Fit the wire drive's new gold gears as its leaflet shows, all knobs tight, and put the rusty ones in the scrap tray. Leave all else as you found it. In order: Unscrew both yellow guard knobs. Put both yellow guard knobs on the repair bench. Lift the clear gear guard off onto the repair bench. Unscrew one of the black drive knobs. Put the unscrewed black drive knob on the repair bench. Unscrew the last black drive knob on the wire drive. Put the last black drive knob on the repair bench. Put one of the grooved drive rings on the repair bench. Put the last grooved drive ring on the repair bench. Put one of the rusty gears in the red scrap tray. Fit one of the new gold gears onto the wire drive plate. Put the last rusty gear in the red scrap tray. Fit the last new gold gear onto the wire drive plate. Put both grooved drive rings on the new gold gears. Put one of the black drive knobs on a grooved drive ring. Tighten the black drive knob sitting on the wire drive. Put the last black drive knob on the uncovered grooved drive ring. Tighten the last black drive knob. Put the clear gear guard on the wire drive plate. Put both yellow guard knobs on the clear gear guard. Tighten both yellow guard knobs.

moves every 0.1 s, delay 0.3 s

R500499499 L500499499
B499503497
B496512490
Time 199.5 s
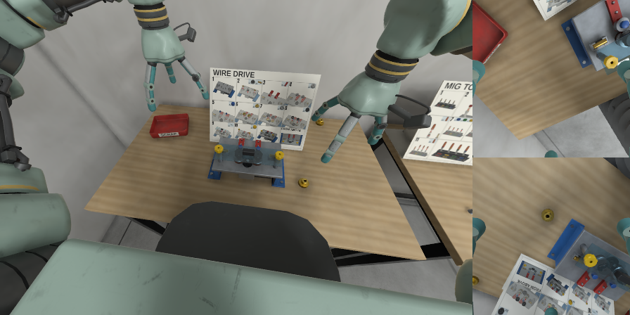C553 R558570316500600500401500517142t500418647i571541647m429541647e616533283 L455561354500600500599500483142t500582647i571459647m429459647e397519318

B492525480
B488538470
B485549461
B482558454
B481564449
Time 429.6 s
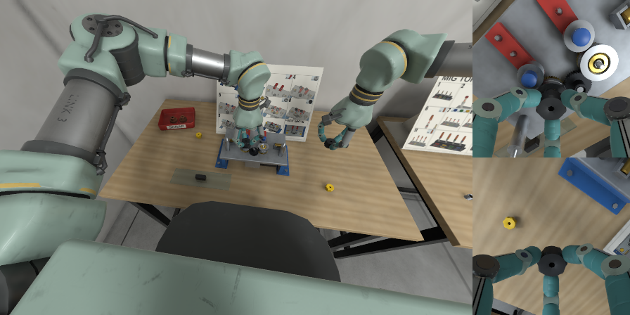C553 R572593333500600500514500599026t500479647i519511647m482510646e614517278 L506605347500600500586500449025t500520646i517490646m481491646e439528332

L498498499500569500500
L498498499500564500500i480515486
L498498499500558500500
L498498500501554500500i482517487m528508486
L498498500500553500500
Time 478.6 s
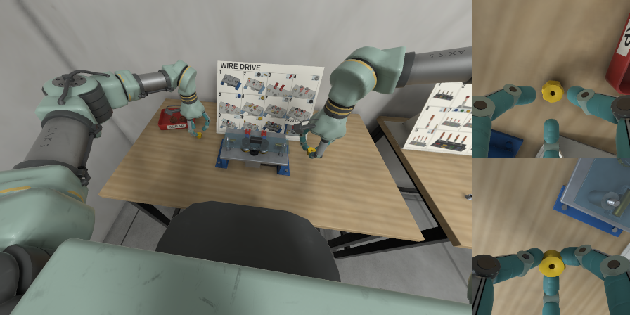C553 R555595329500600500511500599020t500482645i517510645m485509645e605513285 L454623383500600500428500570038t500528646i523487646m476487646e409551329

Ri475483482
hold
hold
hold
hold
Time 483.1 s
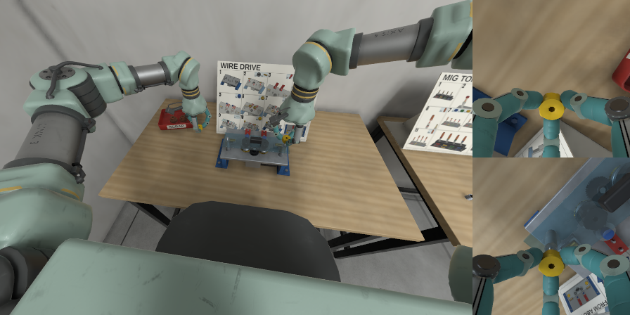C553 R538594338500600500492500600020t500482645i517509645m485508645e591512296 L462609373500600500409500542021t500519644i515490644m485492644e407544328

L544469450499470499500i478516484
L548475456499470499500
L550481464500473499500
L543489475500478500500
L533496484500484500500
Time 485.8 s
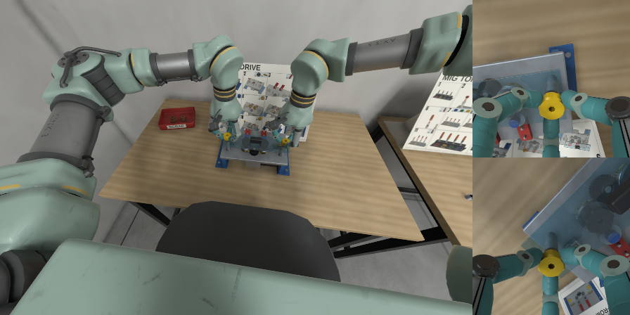C553 R538597339500600500492500600020t500482645i517509645m484508645e591515297 L489598347500600499402500481021t500520644i516491644m485491644e421542332

R500500499500574500500t501522488 L500499498500574499500
R499500499500577500500t501522488m521486486 L499499498500576499500
R499500499500578500500t501522488 L499499499500577499500
R499500499500578500500t501522488 L499499499500577500500
R499500499500578500500t501522488e498502502 L499499499500578500500
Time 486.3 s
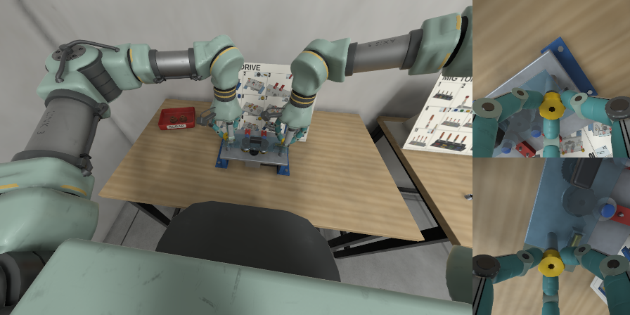C553 R538597339500600500564501577020t500481645i517509645m484508645e591516297 L489598347500600499416500555021t500520644i516491644m485492644e421537332

R499500499500578500500t501522488 L499499499501578500500
R499500500500578500500t501522488 L499499499500578500500
R499500500500578500500t501522488m521487486 L499499500500578500500
R500500500500578500500t501522487 L499499500500578500500
R500500500500579500500t501522487i475482481 L500499500500577499500
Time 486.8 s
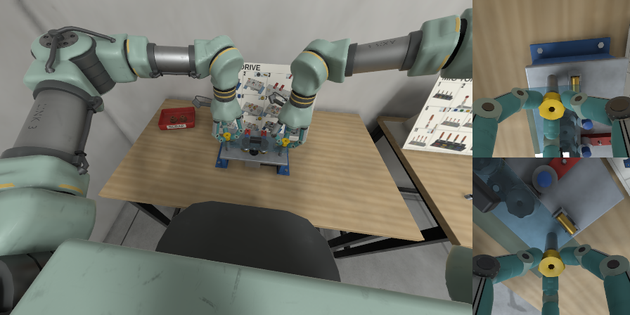C553 R538597339499600500600501494020t500482645i517509645m484508645e591516298 L489598347499600500495500600021t500520644i516491644m485492644e421532331

R500500500500579500500t501523487 L500499500500577499500
R500500500500578500500t501521488 L500499500500577500500
R500500500500578500500t501521488i475482482e498502502 L500499500500578500500i478517483m522510486
R500500500500577500500t501522488 L500499500500578500500
R500500500500578500500t501522488 L500499500500578500500
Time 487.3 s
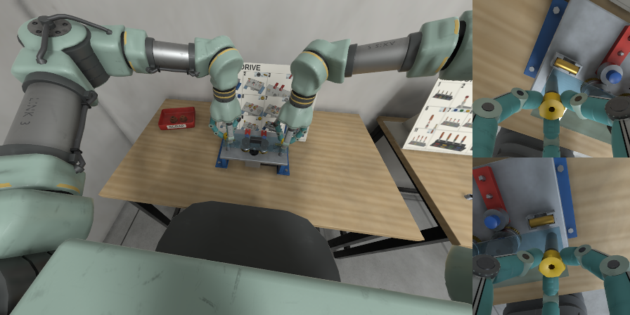C553 R538598339500600500534500406020t500482645i516509645m484509645e592517298 L489598347500600500589500546021t500519644i515490644m485492644e422527330

R500500500500578500500t501522488 L500499500500578500500
R501500500500578500500t501522488 L501499500500578500500
R501500500500578500500t501522488i476482483 L501499500500578500500
R501500500500577500500t501522488 L501499500500578500500
R501500499500577500500t501522487 L501499499500578500500
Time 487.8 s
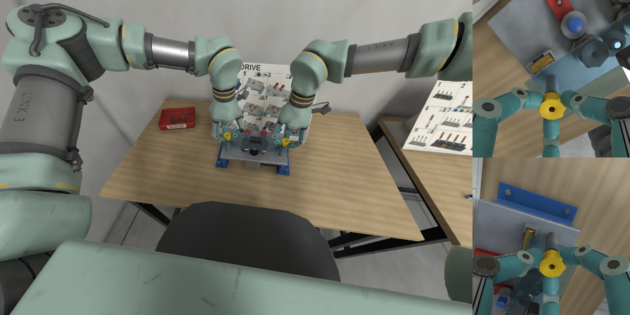C553 R538598339500600500444500417020t500482645i517509645m484509645e592518298 L489598347500600500589500455021t500519644i516491644m485491644e422524329

R501500499500577500500t501522488 L501499499500578500500
R501500499500578500500t501522488e500504502 L501499499500577500500
R501500499500574500500t501522488i475482482 L501499499500574500500
R500500499500555500500t501521488m520486487 L501499499500554500500
R500500499500532500500t501521488 L501499499500532500500
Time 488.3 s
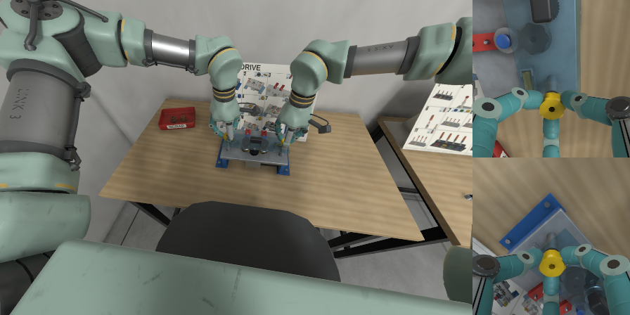C553 R538598339500600500400500506020t500482645i517509645m485509645e593520298 L489598347500600500505500400021t500520644i516491644m485491644e423522328

Rt501521488
Rt502521488i474482481
Rt502522488
Rt502522488
Rt501511495i486490492m511493494 Lt500491496i488509493m511506494
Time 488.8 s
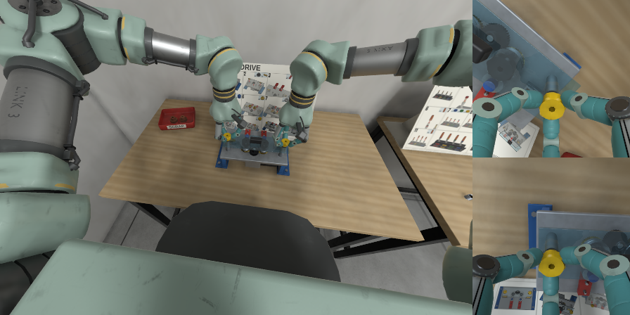C553 R538598339500600500421500561020t500482645i517509645m485508645e593520298 L489598347500600500449500414021t500520644i516491644m485491644e423521328

Rt500499500i499500500m501500500 Lt500499500i499500500m501500500
R500499499500487500500t500498500i501501500m499501500 L500499498500487500500t500501500i501499500m499499500
R500499499500465500500t500498500i502501500m498501500 L500498498500465500500t500502500i502499500m498498500
R500499499500443500500t500497500i503501500m497502500 L500498498500443500500t500503500i503499500m498498500
R500499499500429500500t500495500i504502500m495504500 L500498499500430500500t500504500i503498500m497499500
R500498498501424500500t500495501i505502501m495504501 L499498498500425500500t500503500
R500497498501422500500i503502501 L499498498500423500500t500501500m498500500
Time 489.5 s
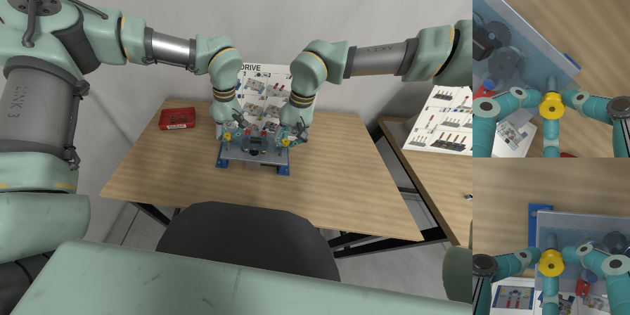C553 R538598339500600500408500538027t500479645i519511646m482510646e593520298 L489598347500600500474500403027t500523645i518490645m483489644e423521328

R499497498500422500500t500498501m497502501 L499498499501422500500t500501501i503498501m496498501
R500498499500422500500i501501500 L500498499500422500500t500502501i504498501m495497501
R499498499500423500500t500499500 L500499499500422500500t500503501i504498501
R500499499500423500500 L500499499500423500500t500503501i503498501m497498501
R500499499500422500500e496496500 L500498499500423500500i502499501m498499501
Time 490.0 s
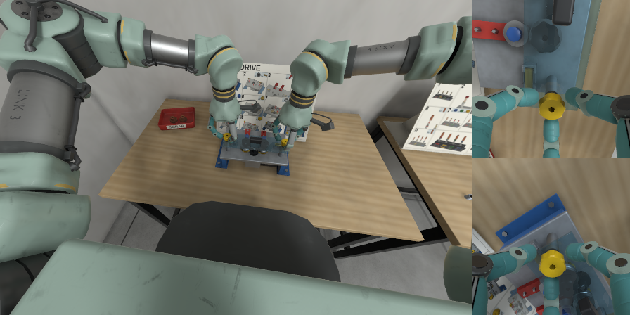C553 R538598339500600500420500440037t500473646i523513647m477514647e592519298 L489598347500600500569500428035t500526646i522487645m478487645e422523329

R500499499500422500500 L500498498500422500500i502499501
R500498499500422500500 L500498499500422500500t500501500
R500498499500422500500 L500499498500422500500
R500499499500422500500 L500499499500423500500
R500499499500423500500 L500499499500423500500
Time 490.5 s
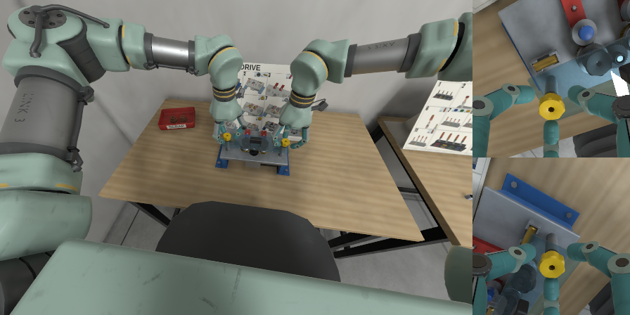C553 R538597339500600500502500400039t500473646i524514647m476514647e592517297 L489597347500600500599500514042t500529647i525486646m475486646e422526329

R500499499500423501500 L500499499500422500500
R500499498500423501500 L499499499500422501500
R500499498500422501500 L499499499500422500500
R500499498500422500500 L500499499500422500500e500509502
R500499499500422500500 L500499499500422500500
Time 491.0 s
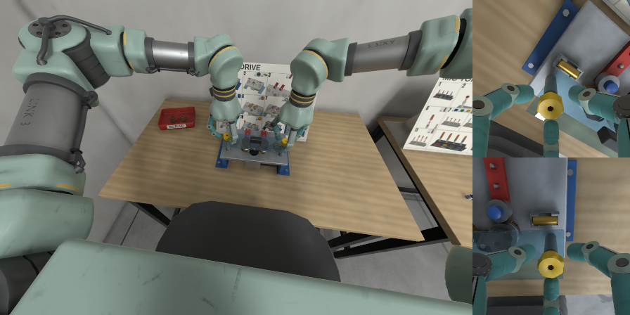C553 R538597339500600500592500460039t500473646i524514647m476514647e591516297 L489597347500600500528500596043t500530646i526485647m475486646e421530330

R499498499500422500500 L500499499500423500500
R500498499500423500500 L500499498500423500500
R500498499500423500500e496497501 L500499499500423500500
R500499499500423500500 L500499498500422500500
R500499499500422500500 L500499499500422500500
